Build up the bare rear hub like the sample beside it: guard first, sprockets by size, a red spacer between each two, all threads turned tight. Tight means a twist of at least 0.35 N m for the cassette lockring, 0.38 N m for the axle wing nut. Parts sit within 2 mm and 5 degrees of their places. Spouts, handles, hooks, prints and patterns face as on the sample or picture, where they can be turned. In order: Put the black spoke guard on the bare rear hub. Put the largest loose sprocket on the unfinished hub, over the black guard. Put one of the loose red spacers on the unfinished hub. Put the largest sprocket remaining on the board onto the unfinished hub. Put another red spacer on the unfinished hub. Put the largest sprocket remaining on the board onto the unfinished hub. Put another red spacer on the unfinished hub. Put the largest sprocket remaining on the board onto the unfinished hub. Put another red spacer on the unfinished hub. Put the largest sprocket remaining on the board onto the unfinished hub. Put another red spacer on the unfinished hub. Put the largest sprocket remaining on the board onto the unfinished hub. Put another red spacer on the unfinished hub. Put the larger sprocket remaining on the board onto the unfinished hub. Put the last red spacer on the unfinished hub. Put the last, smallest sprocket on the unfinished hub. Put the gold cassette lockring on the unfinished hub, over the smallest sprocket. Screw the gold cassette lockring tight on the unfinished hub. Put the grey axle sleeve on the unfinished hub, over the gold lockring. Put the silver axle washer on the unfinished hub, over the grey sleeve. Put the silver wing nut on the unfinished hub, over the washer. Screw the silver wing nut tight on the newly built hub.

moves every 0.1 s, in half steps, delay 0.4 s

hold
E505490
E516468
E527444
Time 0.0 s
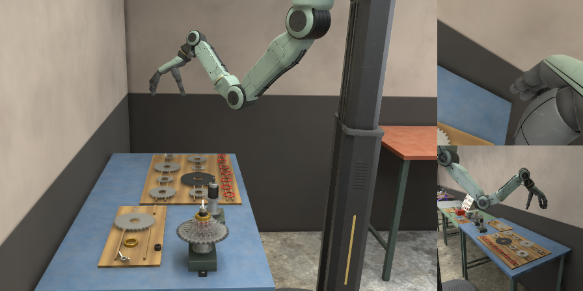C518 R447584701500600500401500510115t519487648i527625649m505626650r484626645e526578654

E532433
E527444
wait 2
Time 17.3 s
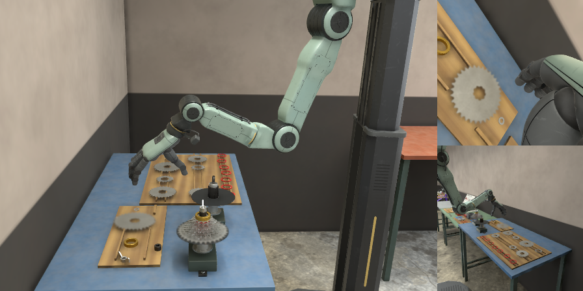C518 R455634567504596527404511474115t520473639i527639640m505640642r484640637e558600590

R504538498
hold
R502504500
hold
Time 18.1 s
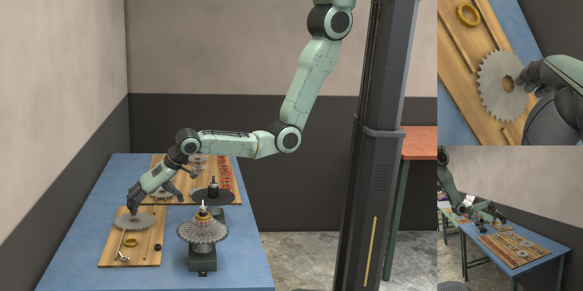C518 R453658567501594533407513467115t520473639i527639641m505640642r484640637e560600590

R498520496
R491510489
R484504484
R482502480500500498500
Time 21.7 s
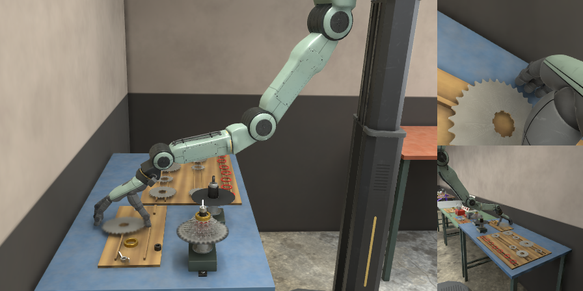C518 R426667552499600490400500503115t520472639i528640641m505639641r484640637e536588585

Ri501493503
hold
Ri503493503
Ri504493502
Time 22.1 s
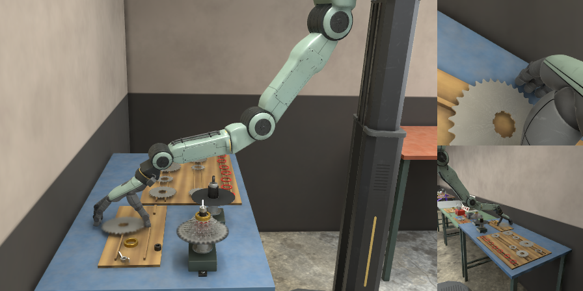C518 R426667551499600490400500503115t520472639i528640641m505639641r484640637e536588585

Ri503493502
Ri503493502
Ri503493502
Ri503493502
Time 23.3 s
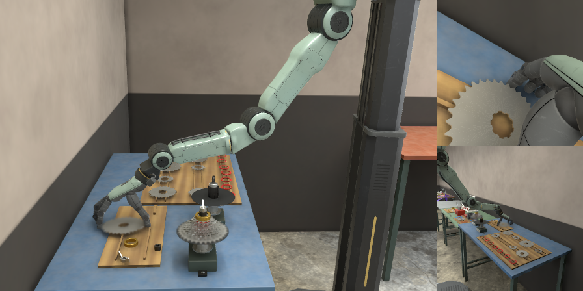C518 R426667552499600490400500504115t520472640i539624646m505639641r484640637e536588585

R500496502
R500484500
R500474500
R502482500
hold
R500500500
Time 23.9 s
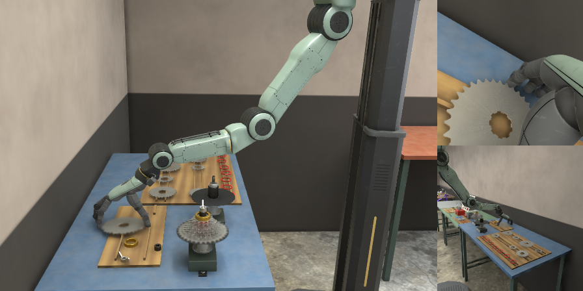C518 R426667552499600490400499504115t520472640i540624647m505639641r484640637e536588585

hold
hold
R502500500500498500500t500505503i491512498m500494504r500494504
R506500499500496500500t500502501i492519494m500498502r500498502
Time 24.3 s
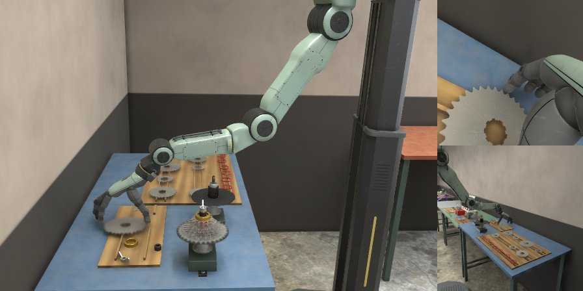C518 R426663552499600491400499503115t519473640i539617648m505639641r484640637e538589585

R508500499500494500500t500499499i493519493m500501500r500501499
R508500499500494500500i495511494m500504497
R506500499500494500500
R506502499m500501499
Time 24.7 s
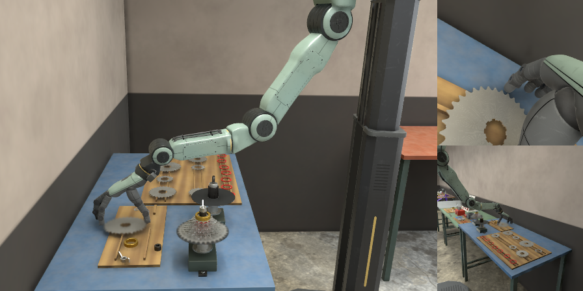C518 R426663552499600491400499503115t519474640i537620648m505638642r484639638e538589585

R504508500500498500500
R502512500
R500514500
R500514500
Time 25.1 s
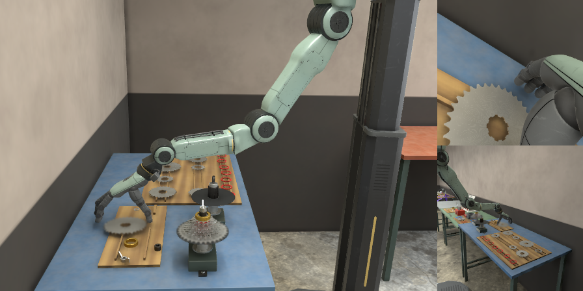C518 R428663551499600491400499498115t519474640i528639641m505639641r484640637e539590586

R496510498
R490504499
R486502497t501500500
R484502498
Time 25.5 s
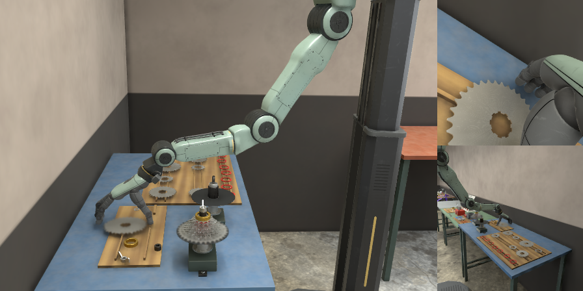C518 R428666551499600491400499497115t519473640i527639640m505640641r484640637e539590586

hold
R496502500
hold
R502502500
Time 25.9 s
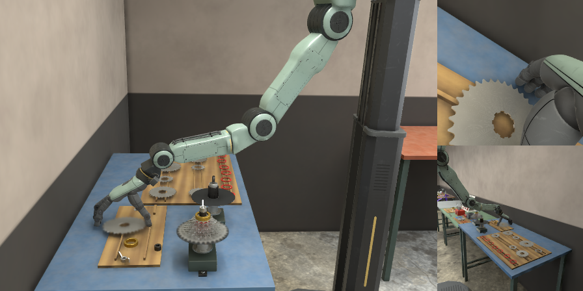C518 R426667551500600491400499497115t519473639i527639640m505640641r484640637e535587585

hold
hold
hold
Rt499501500i501497502
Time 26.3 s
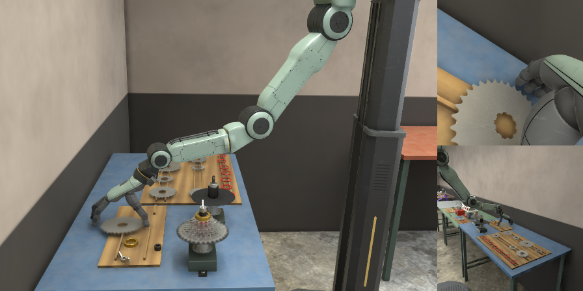C518 R425667551499600491400499497115t520473639i527639640m505640641r484640637e535587585

Ri501493503
Ri502493503
Ri503493503
Ri504493502
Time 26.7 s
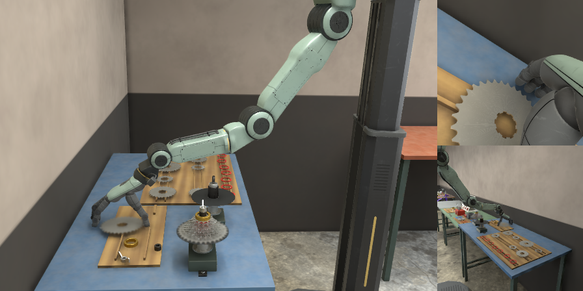C518 R425667551500600491400499497115t520473639i527639640m505640641r484640637e535587585

Ri503493502
Ri503493502
Ri503493502
Ri503493502
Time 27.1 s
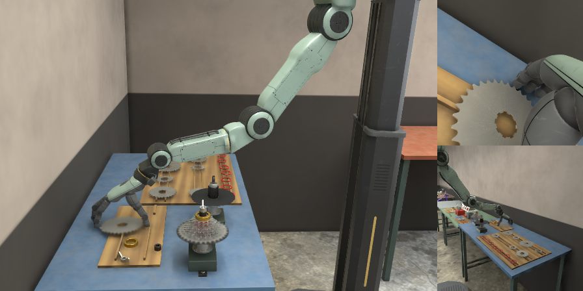C518 R425667551500600491400500497115t520474639i530631644m505640641r484640637e535587585

Ri503493502
Ri503492502
Ri503492502
hold
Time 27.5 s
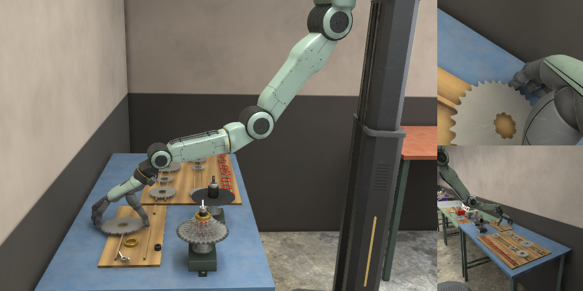C518 R425667551500600491400499497115t519473639i535626645m505640641r484640637e535587585

R502500500
R502496500t500501500
R500492500
R498486500
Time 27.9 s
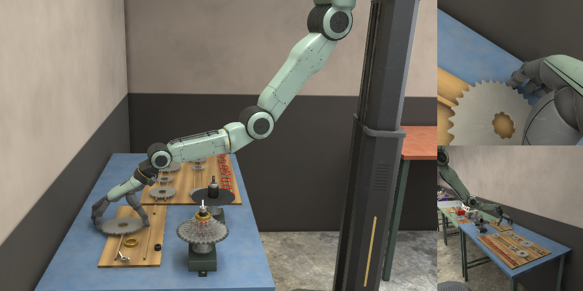C518 R425667551499600491400499497115t519473639i540624646m505640641r484640637e535587585

R500478500
R502478502
R500486500i500498500
hold
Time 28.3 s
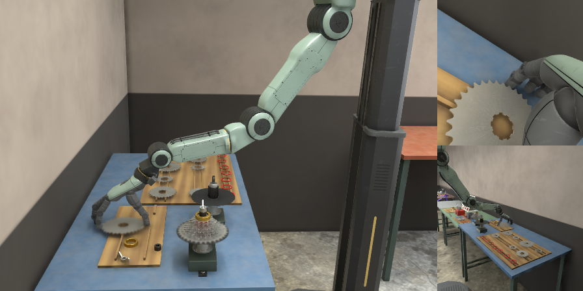C518 R425666551499600491400499497115t519473639i540622647m505640641r484640637e536588585

R498500500
hold
hold
hold
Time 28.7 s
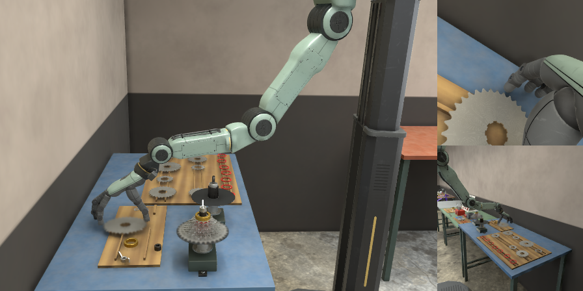C518 R426662551499600491400499497115t519474639i539617648m505640641r484640637e537588585

hold
R502500500t502504503i490519496m500496503r500496503
R506500497500500498500t500500501i490522494m500499501r500500501
R506500497502498496500t500496498i491521491m500504497r500504497
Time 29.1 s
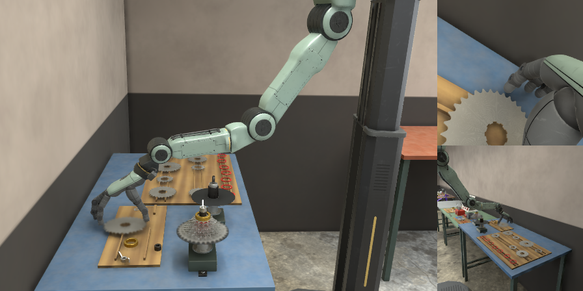C518 R425662551499600491400499497115t519474639i539616648m505640641r484640637e537588585

R506500499502498496500t499491495i496514491m500509493r500509493
R506500499502500496500t499489492i498512490m500510491r500508493
R506500497502500496500t500493494m500507494r500507494
R506498497502500496500
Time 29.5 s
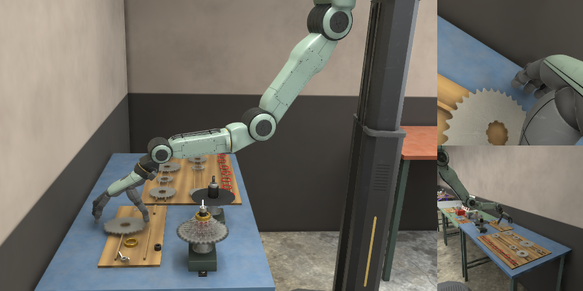C518 R426662551500600491400500497115t520475641i530635643m505638643r484638638e537589585

R506498499500500496500t500500498i500501499
R504498500500498496500t500500499
R506500499502498496500
R506500497502500496500
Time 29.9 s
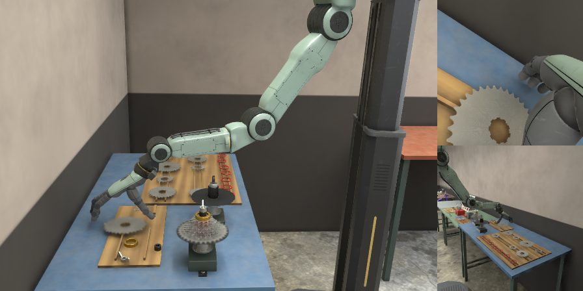C518 R428662550503600492400503497115t519463632i528648632m505649634r484648630e537588585

R506500497502500496500
R506498497
R506498497502500496500
R506500499
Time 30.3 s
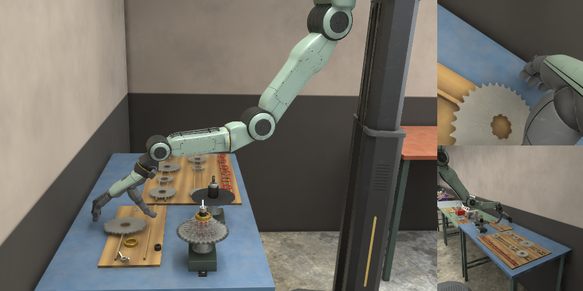C518 R429662550507600493400506496115t519463631i528649632m505649633r484650629e536588585

R504500500500498496500
R506500499500498496500
R506498497502500496500
R508500497502500496500
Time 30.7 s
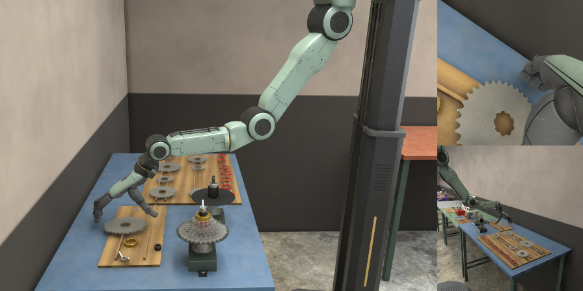C518 R430662550509599494400509496115t519463631i528649632m505649633r484650629e536588584

R506500497502500496500
hold
hold
hold
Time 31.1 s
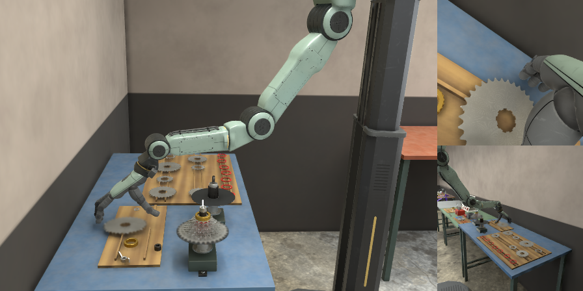C518 R432662549512599494401512495115t519463631i528649632m505649633r484650629e536587584

Rt502500502
Rt503506505
Rt503509507
Rt503510507
Rt503508505
Rt503507504
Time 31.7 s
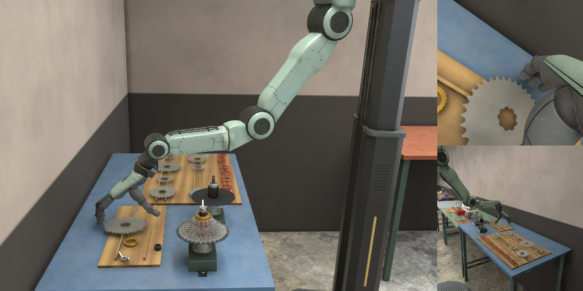C518 R432662549514599495401514495115t521463633i528649632m505649633r484650629e535587584

Rt503506504
Rt502505503
Rt502504503
Rt502503502
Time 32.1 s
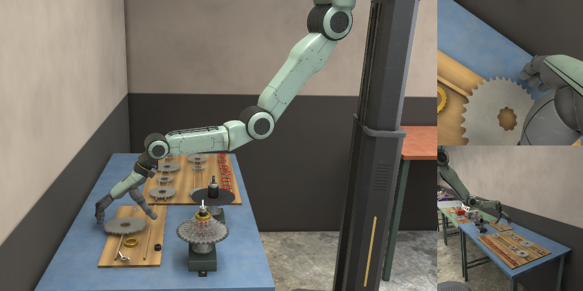C518 R432662549514599495401514495115t524474640i528649632m505649633r484650629e535587584

Rt502503502
Rt502503501
Rt502503501
R500504502t502502501
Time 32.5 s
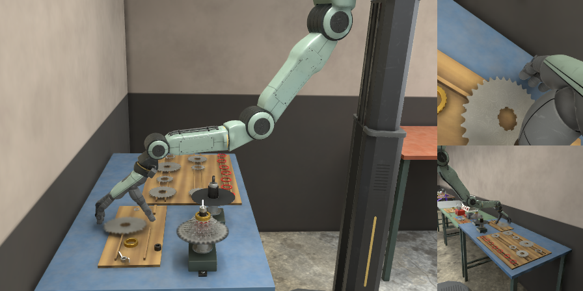C518 R432662549514599495401514495115t528482645i528649632m505649633r484650629e535587584

R500510504t502501501
R500514504
R500514502t498501501
R500512500t495502501
R500512500t493501500
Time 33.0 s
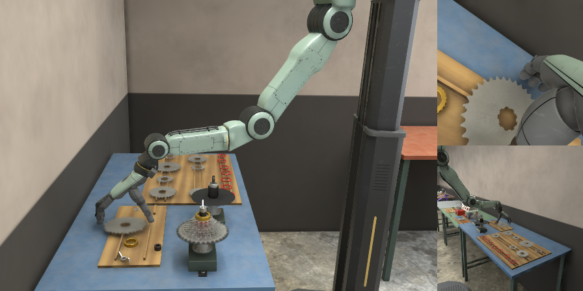C518 R432662549514599495401514495115t530485646i528649632m505649633r484650629e535587584

R500510498t494500500
R498506498
R494502497t499500500
R488500497
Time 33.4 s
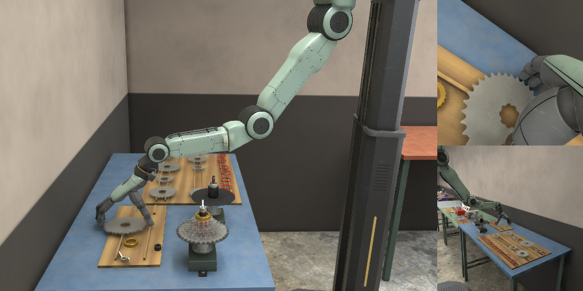C518 R432665550514599495401514495115t529486648i528649632m505649633r484650629e534586584

R486500499
R490502501
R494500501
Rt501500500
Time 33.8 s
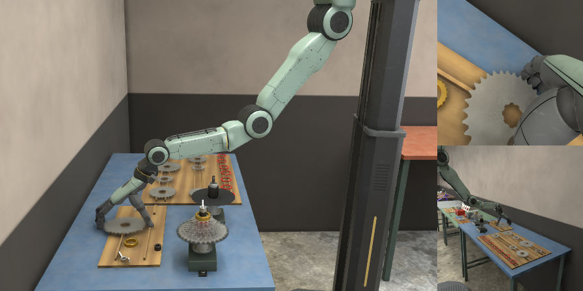C518 R432667549514599495401514496115t523486647i528649632m505649633r484650629e533585583

R508500499t501499500
R514500501t501498499
R510500501t499500500
Rt499501500
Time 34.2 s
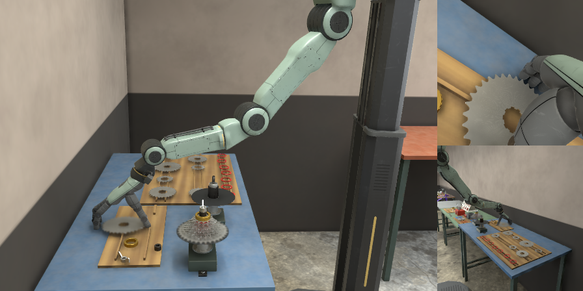C518 R429667549514599495401514495115t524486647i528649632m505649633r484650629e530583583

Rt500502501
Rt500502501
hold
Rt499500500
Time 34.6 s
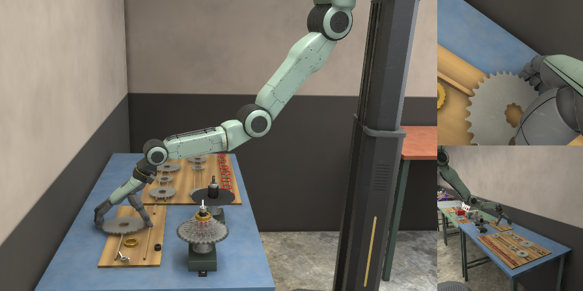C518 R431667549514599495401513496115t525485647i528649632m505649633r484650629e533585583

hold
Rt497499499
Rt495508502
hold
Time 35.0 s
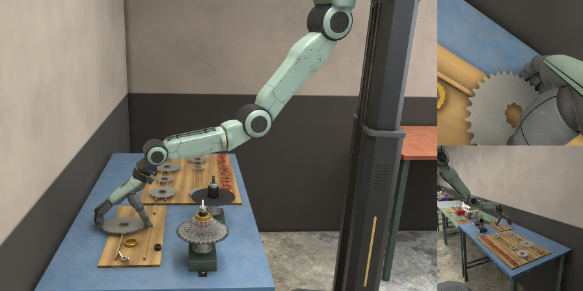C518 R431667549514599495401514495115t524487648i528649632m505649633r484650629e533585583

Rt498506501
Rt498502500
hold
hold
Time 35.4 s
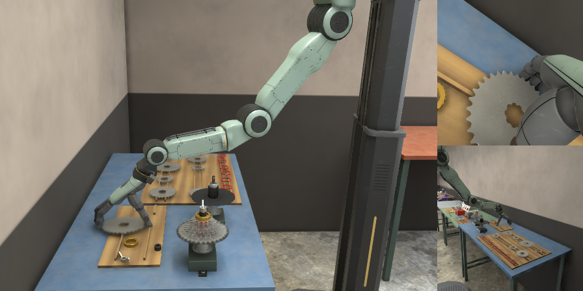C518 R431667549514599495401514495115t519491649i528649632m505649633r484650629e533585583

Rt500501500
Rt501501500
hold
hold
hold
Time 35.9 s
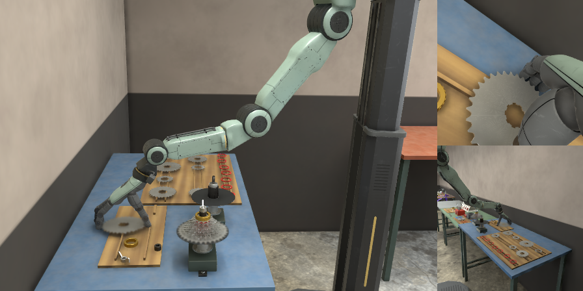C518 R431667549514599495401514496115t518492648i528649632m505649633r484650629e533585583

R500502500
R502502500500500502500t501501500
Rt502501500
hold
Rt500501501
Rt499501501
Rt500501500
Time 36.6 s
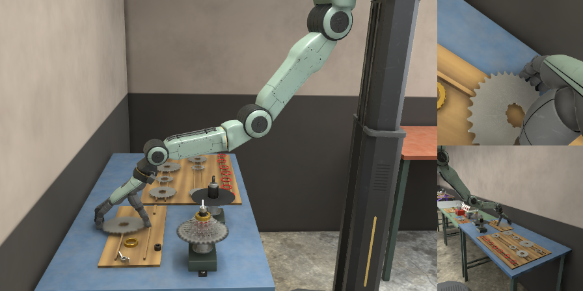C518 R431667549513599495401513495115t519492648i528649632m505649633r484650629e533585583

R500502500t504501500
Rt505501500
Rt501495499
Rt500495499
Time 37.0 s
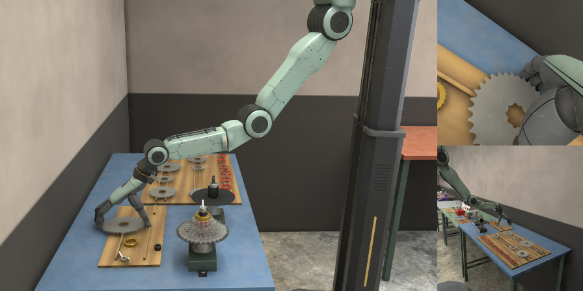C518 R431667549513599495401513495115t519492649i528649632m505649633r484650629e533585583

Rt501496499
Rt503497499
hold
Rt502497499
Rt498498500
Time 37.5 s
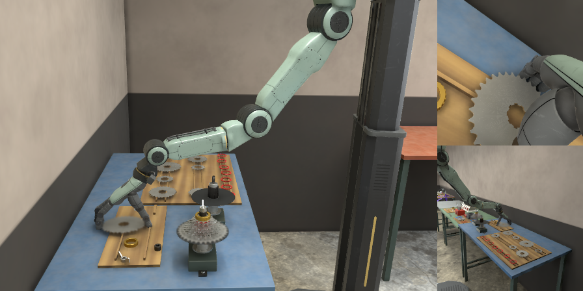C518 R431667549513599495401513495115t521488647i528649632m505649633r484650629e533585583

Rt497499500
Rt497500500
hold
hold
hold
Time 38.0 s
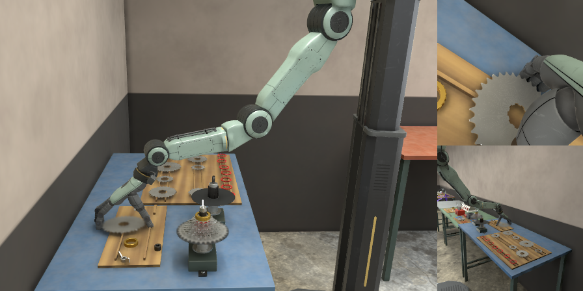C518 R431667549513599495401513495115t523485647i528649632m505649633r484650629e533585583

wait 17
Rt502502501
Rt502504502
hold
Rt502505502
Rt502507502
Rt502506502
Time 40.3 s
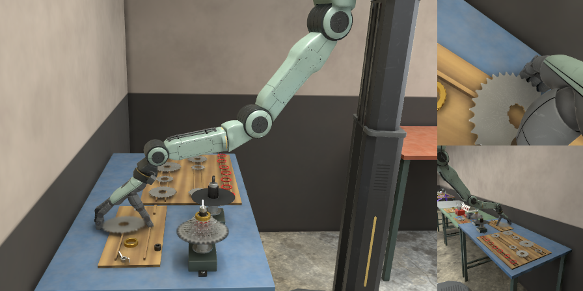C518 R431667549513599495401513495115t522485647i528649632m505649633r484650629e533585583

Rt502501500
Rt501498499
hold
Rt498499500
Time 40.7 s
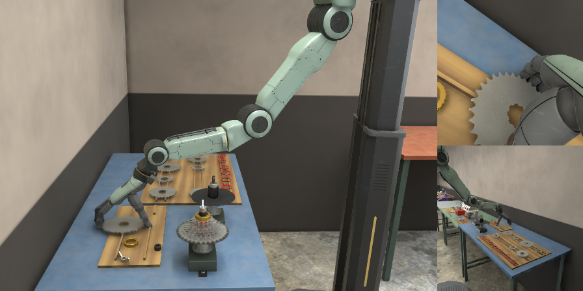C518 R431667549513599495401513495115t524490649i528649632m505649633r484650629e533585583

Rt498499500
Rt500499500
Rt506498500
R500500500498500502500
R498498500t504499500
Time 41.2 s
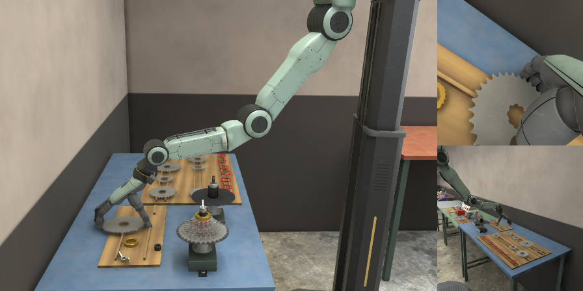C518 R431667549513599495401513495115t524489648i528649632m505649633r484650629e533585583

R498498500500500502500t498500500
Rt497500500
Rt497500500
Rt498499500
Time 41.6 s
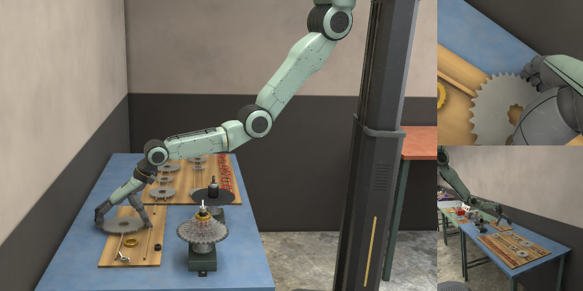C518 R431667549513599494401512495115t527487648i528649632m505649633r484650629e533586583

hold
R497498508500500502500t498499499
R495498515500500504500
R497498510t499500500
